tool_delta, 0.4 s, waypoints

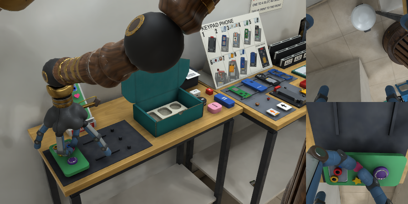R -272 666 785, 0 100 0, -15 0 -99, 11, tips 0 -16 164, 123 0 174, 1 15 163, -121 0 174. L -503 430 580, 0 100 0, 50 0 86, 195, tips 0 110 179, 110 0 179, 0 -110 179, -110 0 179. Camera 1552, 0 52 85, 100 0 0

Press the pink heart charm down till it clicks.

R500500496500500500514t500492499i512500493m500508500r489500493 L500500500
